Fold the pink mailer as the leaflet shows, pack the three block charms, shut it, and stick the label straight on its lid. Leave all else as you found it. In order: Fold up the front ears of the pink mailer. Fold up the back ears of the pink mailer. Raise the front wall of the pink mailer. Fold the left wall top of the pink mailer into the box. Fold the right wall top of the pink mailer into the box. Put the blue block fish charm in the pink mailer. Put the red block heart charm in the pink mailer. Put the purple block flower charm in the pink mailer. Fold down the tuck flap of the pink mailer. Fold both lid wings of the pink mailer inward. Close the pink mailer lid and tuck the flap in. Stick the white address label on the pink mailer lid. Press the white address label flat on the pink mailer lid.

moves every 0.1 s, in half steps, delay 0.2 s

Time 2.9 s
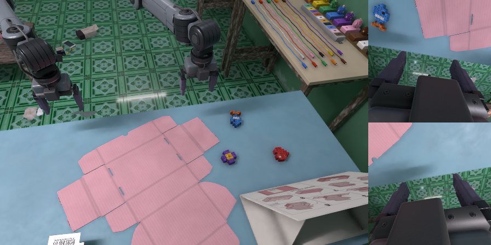C553 R414656378500600500403500478094e355601447 L524648399500600500403500477094e473601473

hold
B501503505
B503510519
B505519537
B507527552
B508532559
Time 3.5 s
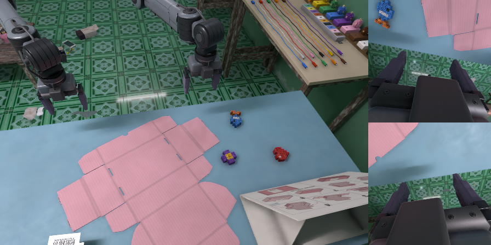C553 R424656379500600500404500472094e362601444 L533648406500600500404500472094e478601477

B508532559
B507528553
B505521541
B503512523
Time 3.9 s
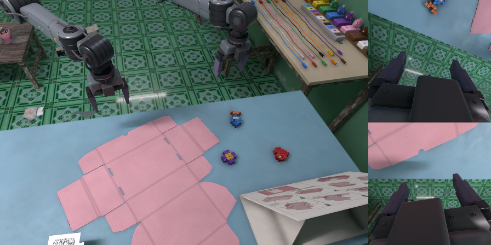C553 R459656387500600500410500456094e385601440 L561648432500600500410500455094e493601493

hold
hold
hold
hold
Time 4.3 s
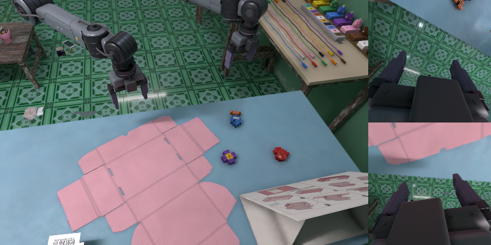C553 R466656389500600500412500452094e390601439 L566648439500600500412500452094e496601497

hold
hold
hold
R492500488494484501460 L487502491499514494460
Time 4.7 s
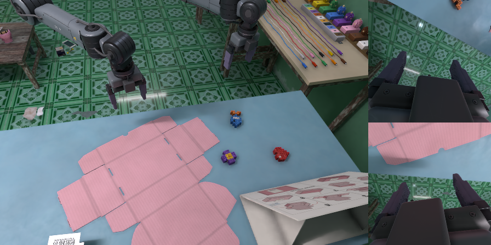C553 R466656389500600500412500452094e390601439 L566648439500600500412500452094e496601497

R483502477490470502460 L473506480497528488460
R473504466488466503460 L459510471496534486460
R470504461486464504500 L454510464496534486500
R470502456486464502460 L453510462496534486460
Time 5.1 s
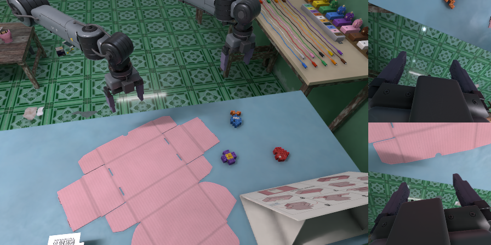C553 R462656385499600494422495437090e386601437 L560649435507600498406506468087e493602500

R467502454487464502460 L451512461497532488460
R465504455488464503460 L450512460498532487460
R467504454486466504460 L450510460498534486460
R467502454486466502468 L451510461496534486471
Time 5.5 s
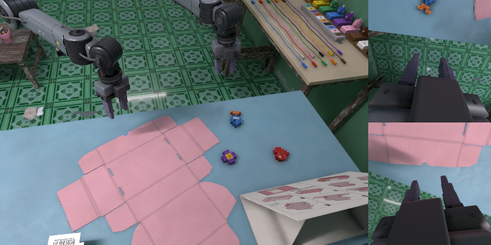C553 R455657375500599483443486419032e379601432 L550652426516598493402515492029e490604505

R465504455487464502500 L449512462496532486500
R465504455488464503500 L448512461496532486500
R467504454488466503500 L451510461497534488500
R467504454488466503500 L452510461497534488500
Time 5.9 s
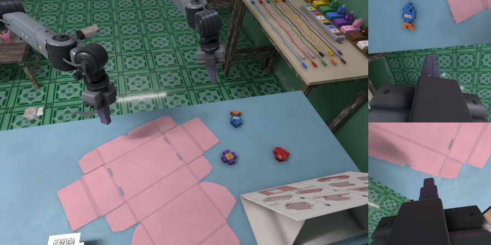C553 R448658365504596474467476409000e370601426 L538654417524596485405526517000e492604510

R465504455487464502500 L450510460496534486500
R465502455487464502500 L450510460496534486500
R468502456486466504500 L451512461497532488500
R469504453486466504500 L451510461497532488500
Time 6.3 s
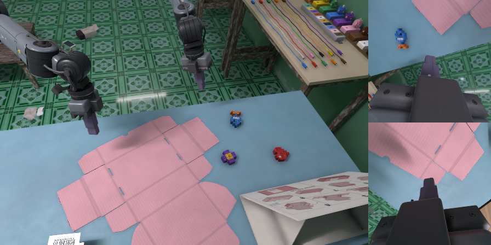C553 R440659355510594467493467406000e360598419 L527657409529593476416536540000e497603511

R467504454487464502500 L451510461496534486500
R465504455487464502500 L453510462496534486500
R466504456488464503500 L458510467497534488500
R469504459488464503500 L467506472497534488500
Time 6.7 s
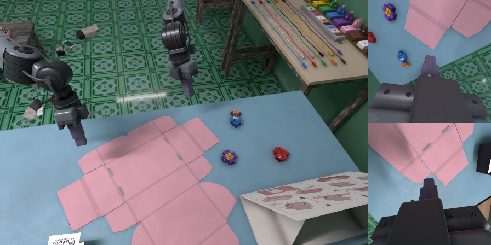C553 R433659344518590461519458411000e350592412 L517659400531589466432545558000e504600508

R474502464487466502500 L472506478497530488500
R477502471487466502500 L484504490498518492500
R482502475488466503500
R490500485492480502500
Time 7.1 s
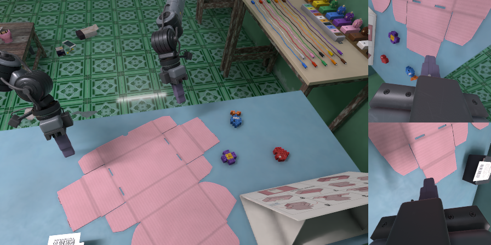C553 R427660337527587459543451424000e342587406 L511660395530586459450551570000e509598506

hold
hold
R501500502500500500500 L500500500
R500500500
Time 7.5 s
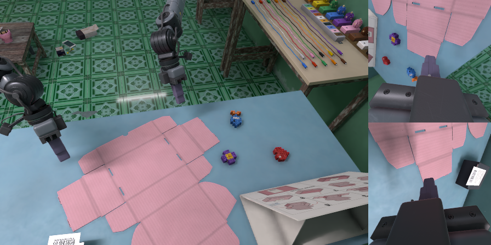C553 R426660334530586458550448430000e341585405 L511660395530586458450551570000e509598506

R498508501e499506498 L500508500e495510503
R500524500e499520498 L500522500e495524503
R500538500e500534500 L498538501e498536501
R500546500e503542501 L500548500e502540499
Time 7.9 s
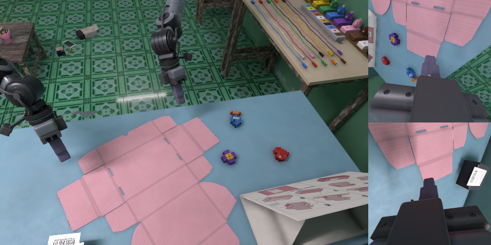C553 R426663335530586458550448430000e340587405 L511663395530586458450551570000e508600507

R500548500e503542501 L500550500e502540499
R500544500e500540500 L500544500e501540502
R500542500e500540500 L500540500e501540502
R500538500e500540500 L500538500e501540502
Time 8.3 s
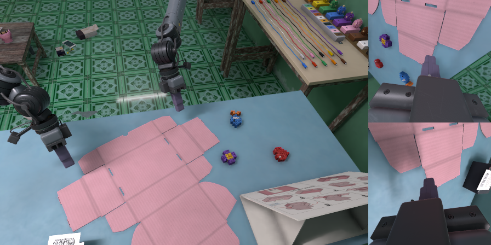C553 R426673335530586458550448430000e341596405 L511673395530586458450551570000e508609506

R500538500e500540500 L500538500e501540502
R500538500e500540500 L500538500e499540503
R500538500e500540500 L500538500e499540503
R500532500e497538499 L500532500e501540502
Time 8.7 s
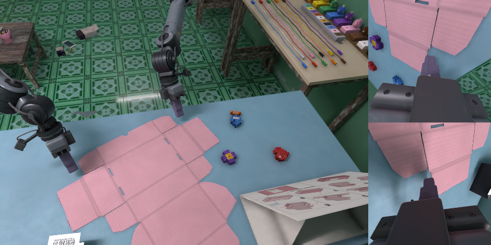C553 R426682335530586458550448430000e341605405 L511682395530586458450551570000e508618506

R500522500e496532500 L500520500e502534504
hold
hold
hold
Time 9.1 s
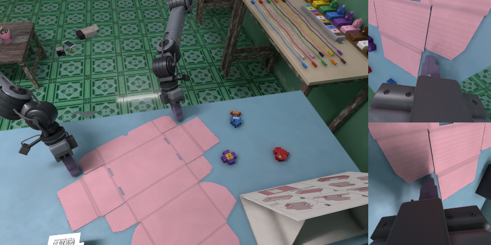C553 R426686335530586458550448430000e340611405 L511686395530586458450551570000e508625507

hold
R499508498 L502508499500502500500
R499510498
L502510499
hold
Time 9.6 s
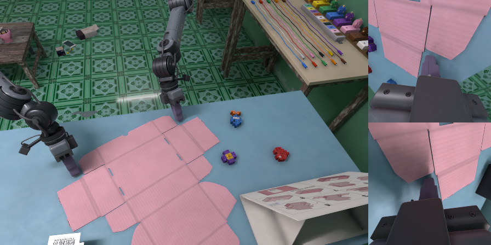C553 R426686335530586458550448430000e340611405 L511686395530586458450552570000e508625507

hold
R512510507 L489510490
R525508515 L475508481
R528500518 L473500480
R516490510 L483490488
R518478509 L483476488
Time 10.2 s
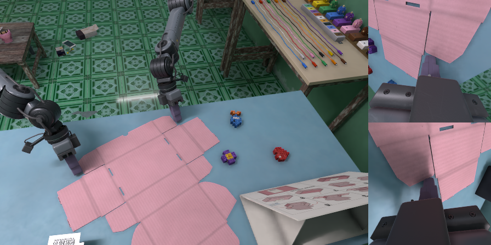C553 R428686336528586457550449430000e341612405 L509686394531586459450551570000e508625504

R522468514 L480466485
R526464518 L476462483
R521468517503496496500 L478466486
R504492503 L497486499
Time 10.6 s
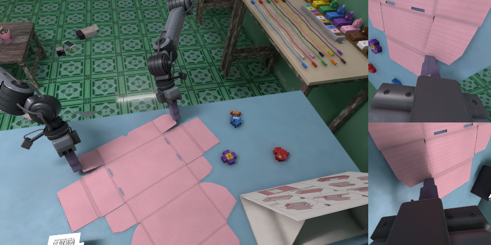C553 R429679337528586457550448430000e341611405 L507680393532586460450551570000e508624503

R481518489 L518514514
R478540486 L522540518
R485548492 L517550512
R494534496 L506534504
